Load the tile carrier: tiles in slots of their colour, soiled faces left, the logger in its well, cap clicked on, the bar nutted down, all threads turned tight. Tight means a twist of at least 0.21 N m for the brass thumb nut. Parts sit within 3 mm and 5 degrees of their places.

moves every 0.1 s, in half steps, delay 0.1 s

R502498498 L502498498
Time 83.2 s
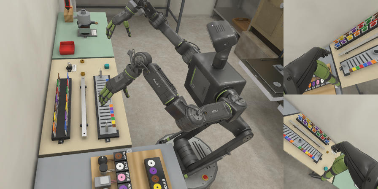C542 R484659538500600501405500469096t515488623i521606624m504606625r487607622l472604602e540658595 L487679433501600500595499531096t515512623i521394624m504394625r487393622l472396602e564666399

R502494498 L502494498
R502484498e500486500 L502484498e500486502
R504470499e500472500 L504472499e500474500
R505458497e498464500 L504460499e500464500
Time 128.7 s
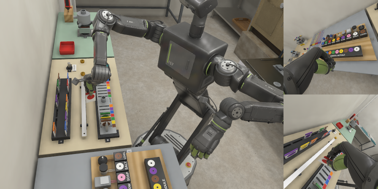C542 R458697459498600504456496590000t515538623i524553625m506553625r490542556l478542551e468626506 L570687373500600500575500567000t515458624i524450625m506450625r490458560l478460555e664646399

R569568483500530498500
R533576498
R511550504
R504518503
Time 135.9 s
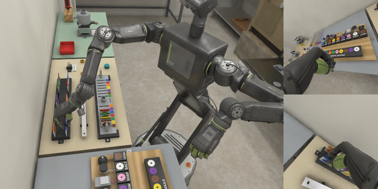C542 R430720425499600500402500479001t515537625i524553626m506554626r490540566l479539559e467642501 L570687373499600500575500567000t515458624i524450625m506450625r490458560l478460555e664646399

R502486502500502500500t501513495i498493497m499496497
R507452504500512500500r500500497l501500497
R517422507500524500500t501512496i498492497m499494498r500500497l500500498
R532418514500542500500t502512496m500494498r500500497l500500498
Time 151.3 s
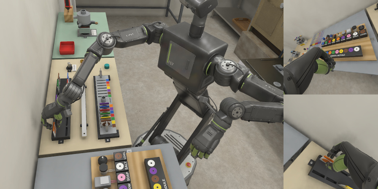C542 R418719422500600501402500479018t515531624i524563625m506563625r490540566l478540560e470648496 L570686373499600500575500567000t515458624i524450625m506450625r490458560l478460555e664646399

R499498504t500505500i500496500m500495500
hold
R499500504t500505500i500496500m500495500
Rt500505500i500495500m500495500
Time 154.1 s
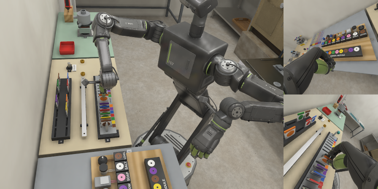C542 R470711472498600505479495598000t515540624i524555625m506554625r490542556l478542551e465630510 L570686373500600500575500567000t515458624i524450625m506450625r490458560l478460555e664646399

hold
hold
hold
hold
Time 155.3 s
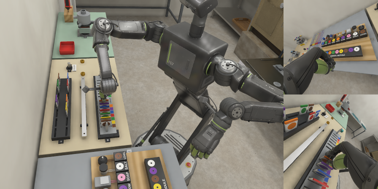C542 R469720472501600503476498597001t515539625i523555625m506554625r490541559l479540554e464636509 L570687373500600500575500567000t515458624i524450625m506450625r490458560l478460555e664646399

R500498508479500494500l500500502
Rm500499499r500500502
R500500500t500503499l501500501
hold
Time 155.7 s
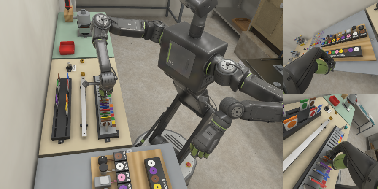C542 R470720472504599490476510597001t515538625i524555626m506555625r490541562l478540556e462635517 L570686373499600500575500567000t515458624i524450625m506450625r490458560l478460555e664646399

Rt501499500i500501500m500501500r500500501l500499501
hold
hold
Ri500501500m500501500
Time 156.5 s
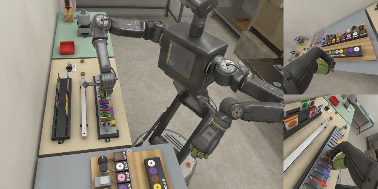C542 R470720472504599491476510597004t516537625i524557626m506556625r490541563l478539557e462635516 L570687373500600500575500567000t515458624i524450625m506450625r490458560l478460555e664646399

hold
Ri500501500m500501500
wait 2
R500458502500494502500t500493500i500505500m500506500r500500502l501500502
R495420503500484502500
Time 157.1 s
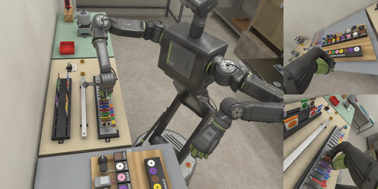C542 R470719472504599491476510596006t515537625i524558626m506558625r490541563l478539557e462635516 L570687373500600500575500567000t515458624i524450625m506450625r490458560l478460555e664646399

R477428514502464502500m500504500r500500502
R455456524502448502500l500500501
R422480536501440504500e497478558
R397494545501438504500
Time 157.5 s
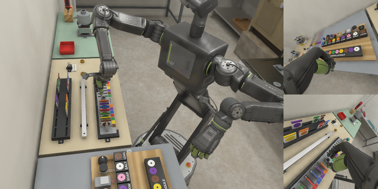C542 R462706475505600493447509585018t515530625i524563626m506563625r490541566l479539560e462627523 L570687373499600500575500567000t515458624i524450625m506450625r490458560l478460555e664646399

R388500549501438504500
R388500549501440504500e490532600
R388500549501440506500e494552603
R386502551501440506500e505542601
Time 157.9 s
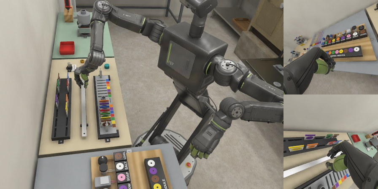C542 R438706485505600496415506552018t515530625i524563626m506563625r490541566l479539560e460628543 L570686373499600500575500567000t515458624i524450625m506450625r490458560l478460555e664646399

R386500551501438506500e512542594
R388500549501438506500
R393512548501440506500
R404526544501444506500
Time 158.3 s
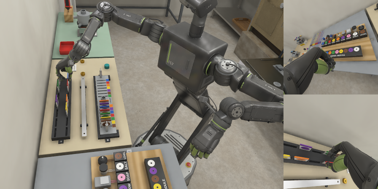C542 R413706495503600499400503508018t515530625i524563626m506563625r490541566l479539560e462637563 L570686373499600500575500567000t515458624i524450625m506450625r490458560l478460555e664646399

R439550531501458506500
R475564513499474504500
R495546503498488502500
R500518500e500516502
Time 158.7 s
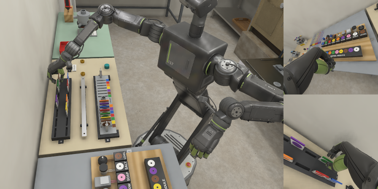C542 R401718500501600501402501480018t515530625i524563626m506563625r490541566l479539560e463643568 L569686373500600500575500567000t515458624i524450625m506450625r490458560l478460555e664646399

hold
hold
hold
hold
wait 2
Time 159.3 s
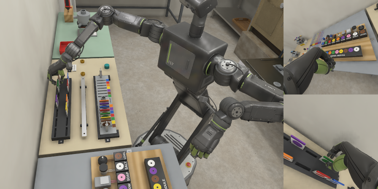C542 R401719500500600500402500479018t515530625i524563626m506563625r490541566l479539560e463645568 L570686373500600500575500567000t515458624i524450625m506450625r490458560l478460555e664646399

R504498501
R504498499
hold
hold
hold
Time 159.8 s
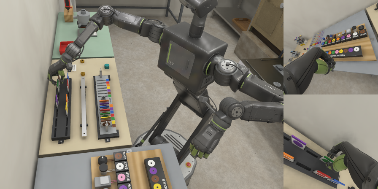C542 R401719500500600500402500480018t515530625i524563626m506563625r490541566l479539560e463645568 L570686373500600500575500567000t515458624i524450625m506450625r490458560l478460555e664646399

R502498502502500502500t500507500i500494500m500495500
hold
R502500502t500507499i500494499m500495500
Rt500506499i500494499m500495500
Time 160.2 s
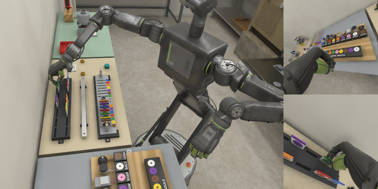C542 R401719500499600501402500479007t515536625i524558626m506559625r490541566l479539560e463645568 L570686373500600500575500567000t515458624i524450625m506450625r490458560l478460555e664646399

R502502500t500505500i500495500m500495500
Rt500502500i500497500m500495500
R502502500i499499499m500499499
Rt501507497i499498498m500499498r500500499l500500499
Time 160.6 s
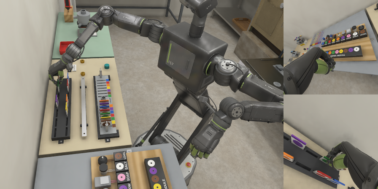C542 R401719500499600501402500480001t515538625i524554626m507554626r490541566l479539560e463645568 L570686373500600500575500567000t515458624i524450625m506450625r490458560l478460555e664646399

R502498502t502512495i499497498m499497498r500500497l501500497
R502484502i499495498m499496498
R502446500500510502500r500500497l501501497
R504408501500524502500m500495498r500500497l501500497
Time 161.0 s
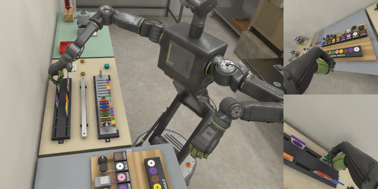C542 R401717500500600501402500481000t515540624i524555625m506555625r490541563l479539557e463645568 L569686373500600500575500567000t515458624i524450625m506450625r490458560l478460555e664646399

R513396498500542500500l500500498
R530406494500558500500r500500497l500500498
R560438485502564500500
R587474484502566500500t501510497r500501497l500501498e489474455
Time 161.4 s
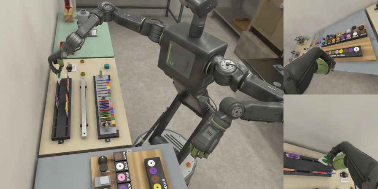C542 R406697499499600501401499516000t515540624i524554625m506555625r491541560l479539554e463639566 L570686373500600500575500567000t515458624i524450625m506450625r490458560l478460555e664646399

R603494484502566502500e488476447
R611500483502568502500e486486436
R613502484502568500500r499501498l500501499e487490432
R614504482502566498500e492476427
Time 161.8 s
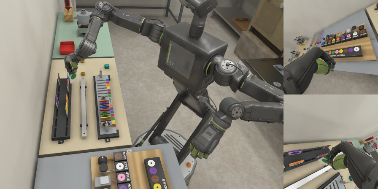C542 R428696496497600502421497562000t515540624i524554625m506555625r491541557l479540552e460635556 L570686373500600500575500567000t515458624i524450625m506450625r490458560l478460555e664646399

R614506482502566498500e500462418
R614508482502566500500e505458422
R613522486502562500500e504482429
R604540490500556498500e499510441
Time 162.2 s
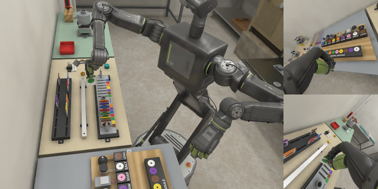C542 R453698492497600504459495591000t515540624i524554625m506555625r490542556l478541552e460628540 L570686373500600500575500567000t515458624i524450625m506450625r490458560l478460555e664646399

R572566498500534498500
R536576503500512498500
R513554505
R504522503
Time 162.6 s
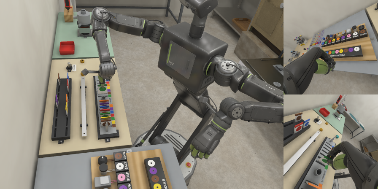C542 R466711491499600505479495598000t515540624i524554625m506555625r490542556l478541552e459633530 L570687373500600500575500567000t515458624i524450625m506450625r490458560l478460555e664646399

hold
hold
hold
hold
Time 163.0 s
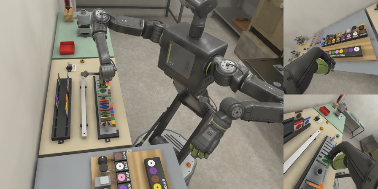C542 R466713491499600505479495598000t515540624i524554625m506555625r490542556l478541552e459634529 L570686373499600500575500567000t515458624i524450625m506450625r490458560l478460555e664646399

hold
hold
R499498504
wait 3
R497506505t500507498i499497500m500497499r500501499l500501499
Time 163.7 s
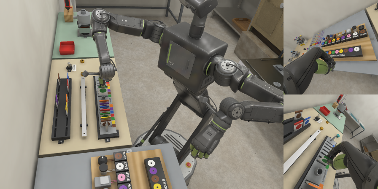C542 R466713491499600505479495598000t515540624i524554625m506555625r490542556l478541552e459634529 L570687373500600500575500567000t515458624i524450625m506450625r490458560l478460555e664646399

R495514505500502498500t500505498i499498500m500498499r500501500
R497520505t500503499r500500501l501500501
R499524504t500502499i500498499m499499499r500499503l501499502
R502524502i500499499r500499503l501499503
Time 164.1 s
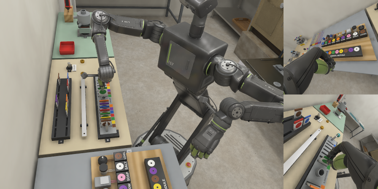C542 R465716492500600505480495598001t515539624i523555626m507555625r490542557l478542552e459636529 L570687373500600500575500567000t515458624i524450625m506450625r490458560l478460555e664646399

R502520502t500502500r500499503l500499503
Rr500499503l500499503
R500502502m501500500
Rt500502499r500500502l501499502
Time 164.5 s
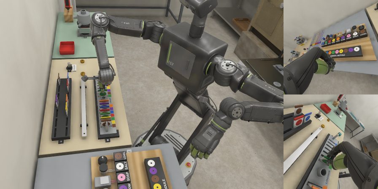C542 R465720492500600505480495598002t514538625i524555625m506555625r490541561l478540555e459638528 L570687373499600500575500567000t515458624i524450625m506450625r490458560l478460555e664646399

Rr500500502
Rt501499500i500501500m500501500
hold
Rt501499500
Rt500499500i500501500m500501500
hold
Rt499498500
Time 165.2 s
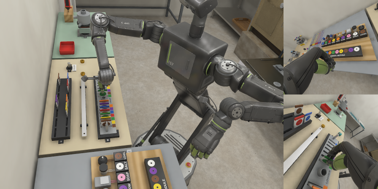C542 R465720492500600505480495598004t515537624i524556625m507557625r490541563l479539557e459639528 L570687373500600500575500567000t515458624i524450625m506450625r490458560l478460555e664646399

Ri500501500m500501500
hold
hold
Ri500501500m500501500
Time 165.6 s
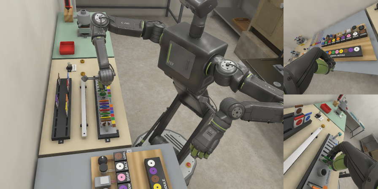C542 R465720492500600505480495598007t514535624i524557625m507558625r490541563l479539557e459639528 L570687373500600500575500567000t515458624i524450625m506450625r490458560l478460555e664646399

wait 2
R502458502500494500500t501495500i500505500m500505500r500500502l500500502
R497420504498482500500
R477428512498464500500r500500502
R453456521498446500500l500500501e505468548
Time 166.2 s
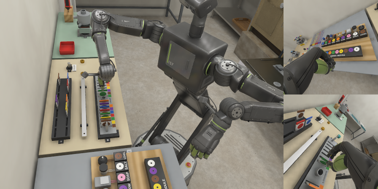C542 R465711492500600504474496596015t515532624i524562625m507562625r490541564l479539558e459634531 L570687373500600500575500567000t515458624i524450625m506450625r490458560l478460555e664646399

R422480532498438498500r500499501e505480568
R399494539498438498500
R390502543498438500500
R390502543498438500500e512532602
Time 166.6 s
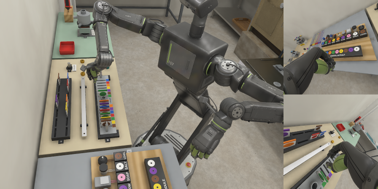C542 R449706497500600503435498576018t515531624i524563625m507563625r490540566l478539559e460630546 L570687373500600500575500567000t515458624i524450625m506450625r490458560l478460555e664646399

R391500544498438502500e518548604
R390500543498438502500e525554601
R389500545498438502500e528546583
R389502545498438502500
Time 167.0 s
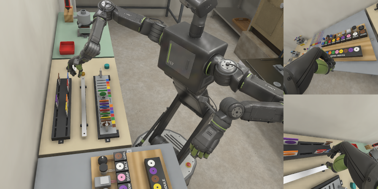C542 R425706506500600502408500538018t515531624i524563625m507563625r490540566l478539559e464638569 L570686373499600500575500567000t515458624i524450625m506450625r490458560l478460555e664646399

R394510542498436500500
R403524538498440500500
R438548526498456502500
R475564511497474504500
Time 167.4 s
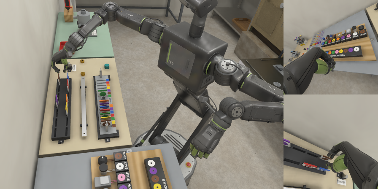C542 R402709514501600501400502492018t515531624i524563625m507563625r490540566l478539559e468643579 L570686373500600500575500567000t515458624i524450625m506450625r490458560l478460555e664646399

R495548503498488502500
R500520500
hold
hold
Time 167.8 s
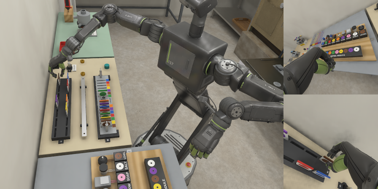C542 R398719516501600501402501479018t515531624i524563625m507563625r490540566l478539559e468646578 L569686373500600500575500567000t515458624i524450625m506450625r490458560l478460555e664646399

hold
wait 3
R504496501
hold
hold
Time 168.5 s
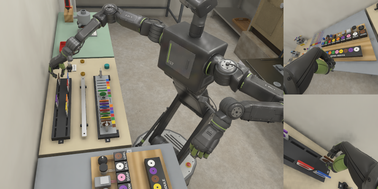C542 R398719516501600500402501480018t515531624i524563625m507563625r490540566l478539559e468646578 L570686373500600500575500567000t515458624i524450625m506450625r490458560l478460555e664646399

hold
Rt500505500i500496500m500496500
R502496500500498502500
R502498500t500505500i500496500m500496500
R502500502t500504500i500496500m500496500
Rt500504500i500496500m500496500
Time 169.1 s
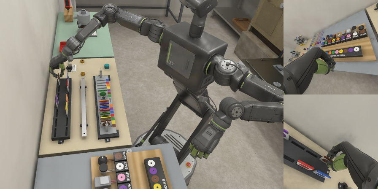C542 R398719516500600500402500479009t515535624i524559625m507560625r490540566l478539559e468646578 L570686373500600500575500567000t515458624i524450625m506450625r490458560l478460555e664646399

R502500500t500504500i500496500m500495500
R502500500t500504500i500496500m500495500
R502500500t500499500m500498500
R502496500t500505498i499499499m499499499
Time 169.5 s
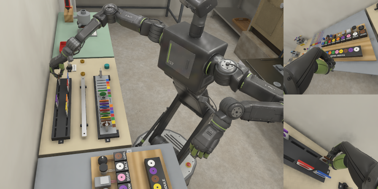C542 R398719516500600500402500479002t515538625i524555625m507555625r490540566l478539559e468646578 L570686373500600500575500567000t515458624i524450625m506450625r490458560l478460555e664646399

R502486500500502500500t501510496i499498498m499498498r500501498l501500498
R502446500500512500500t501513495i499497498m499497497r500500497
R502408500502524500500i499496499m500496498r500500497l501500497
R513396496502542502500t501509497i499495498m500495498r500500497e499470494
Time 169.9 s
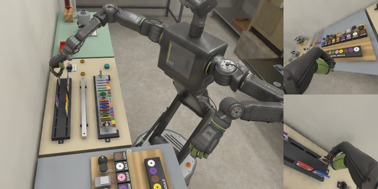C542 R398715516500600500401500483000t515540624i524555625m506555625r490540564l479539558e468645579 L569686373500600500575500567000t515458624i524450625m506450625r490458560l478460555e664646399

R533406490502556502500i499494498r500500497l501500498e492466480
R563440478502564500500r500500497l500500498e487470471
R590474469502566500500
R607494466502568500500r500500497l500500498
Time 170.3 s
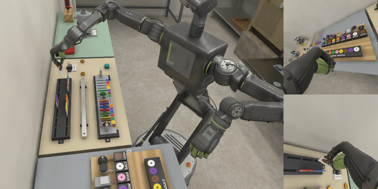C542 R405696513499600501402499521000t515540624i524555625m506555625r490540561l479539555e467639576 L570686373500600500575500567000t515458624i524450625m506450625r490458560l478460555e664646399

R613500463502568500500
R617504464502566500500r500501498l500501498
R619506464502566500500e478476414
R619506464502568500500e485460409
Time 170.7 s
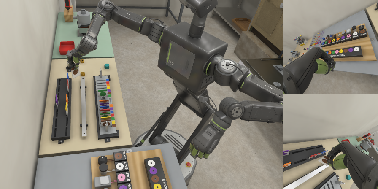C542 R429696506498600502425497566000t515540624i524555625m506555625r491540558l479540553e462636563 L570686373500600500575500567000t515458624i524450625m506450625r490458560l478460555e664646399

R617508464502566500500r499501499l500501499e495450403
R616522470502562498500e497466410
R607540476500554498500e497496424
R574564488500534498500r500502499l500501499
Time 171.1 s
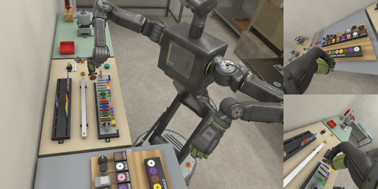C542 R454698499497600504465495593000t515540624i524555625m506555625r490541557l478541552e460627543 L570686373500600500575500567000t515458624i524450625m506450625r490458560l478460555e664646399

R536576501
R513554505
R505524505
hold
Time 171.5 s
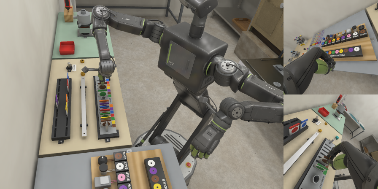C542 R465712497498600505479495598000t515540624i524555625m506555625r490543556l478542551e459633535 L570687373500600500575500567000t515458624i524450625m506450625r490458560l478460555e664646399

hold
hold
hold
hold
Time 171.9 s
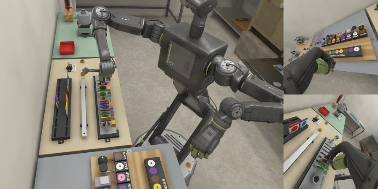C542 R465713497499600505479495598000t515540624i524555625m506555625r490543556l478542551e459633535 L570687373499600500575500567000t515458624i524450625m506450625r490458560l478460555e664646399

hold
hold
R499500504
hold
R500498502
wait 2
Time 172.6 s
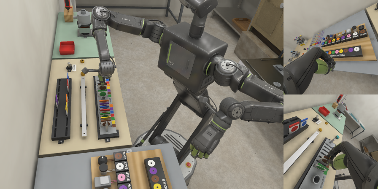C542 R465713497499600505479495598000t515540624i524555625m506555625r490543556l478542551e459634535 L570687373500600500575500567000t515458624i524450625m506450625r490458560l478460555e664646399

R498502500502498500500t500506498i499497499m500496498
R494506499506496499500t500504499m500497499
R496514499t500503499i500498499m500498499r500500501l501499501
R500522502t500502499r500499502l501499502
